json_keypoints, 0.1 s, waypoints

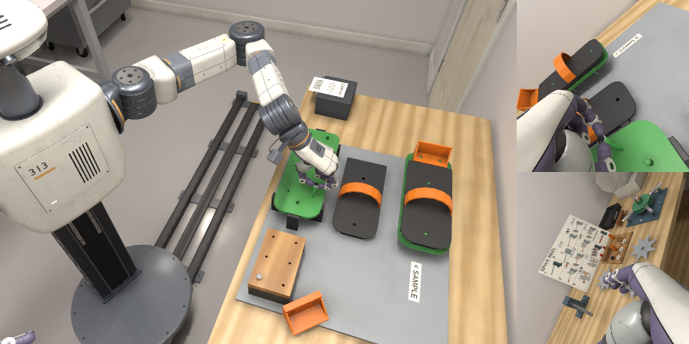R 484 -255 328, 64 74 -20, 69 -67 -29, 96, tips 15 -12 123, 21 106 124, 4 106 125, -13 107 122, -28 104 102. L 491 406 111, 0 0 -100, -92 -40 0, 2, tips 17 -34 106, 18 -57 108, 6 -44 64, -10 -42 58, -22 -41 52. Base. Camera 788 -139 880, -43 48 -76, 75 66 -1
{"right": {"points": [407.9, -344.8, 351.9, 444.6, -216.8, 344.8, 524.1, -294.1, 310.8], "thumb": [14.9, -12.0, 123.1], "index": [21.1, 105.6, 124.2], "middle": [3.9, 106.3, 125.3], "ring": [-12.6, 106.7, 121.6], "little": [-28.2, 104.4, 102.2]}, "left": {"points": [491.2, 406.3, 231.3, 481.1, 402.0, 111.4, 501.0, 410.6, 111.3], "thumb": [17.4, -34.0, 106.2], "index": [18.4, -57.1, 108.0], "middle": [6.4, -44.2, 64.2], "ring": [-10.4, -41.6, 57.7], "little": [-21.7, -41.4, 52.1]}, "base": [0.0, 0.0, 0.000]}

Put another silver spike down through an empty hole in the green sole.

{"left": {"points": [491.3, 406.4, 227.3, 482.0, 402.4, 107.3, 500.3, 410.4, 107.3], "thumb": [17.6, -37.1, 105.0], "index": [19.0, -53.2, 106.0], "middle": [6.4, -44.3, 64.3], "ring": [-9.6, -41.1, 58.4], "little": [-21.3, -41.4, 52.0]}, "base": [0.0, 0.1, 0.000]}
